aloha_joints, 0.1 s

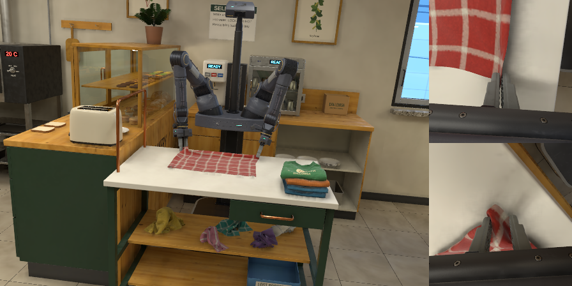R joints 7 52 -22 128 -33 -19 142, 357 -255 801, 24 13 -96, -75 65 -10, 26. L joints 9 52 -11 129 -27 -17 -83, 362 193 805, 23 -25 -94, -97 2 -24, 3. Torso joints 591. Base. Camera 2503 169 1452, -96 -11 -27, -13 99 6
[0.163, 0.914, -0.196, 2.246, -0.478, -0.294, -1.451, 0.03, 0.127, 0.905, -0.377, 2.239, -0.575, -0.329, 2.484, 0.24, 0.591, 0.000, 0.000, 0.000]

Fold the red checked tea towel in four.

[0.162, 0.914, -0.196, 2.246, -0.478, -0.293, -1.452, 0.04, 0.117, 0.873, -0.376, 2.253, -0.581, -0.302, 2.478, 0.26, 0.591, 0.000, 0.000, 0.000]
